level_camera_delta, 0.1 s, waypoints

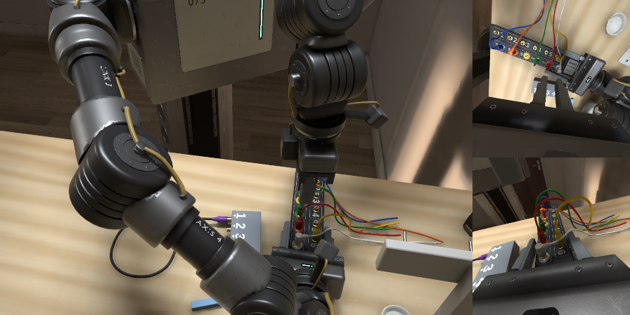R 123 552 399, 18 24 95, 98 -1 -19, 60. L 107 444 402, 0 100 0, -4 0 -100, 17. Base. Camera 586, 0 68 73, 100 0 0

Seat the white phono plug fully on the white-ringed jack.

R500503500498500501490 L499559475500495500500 B500500500
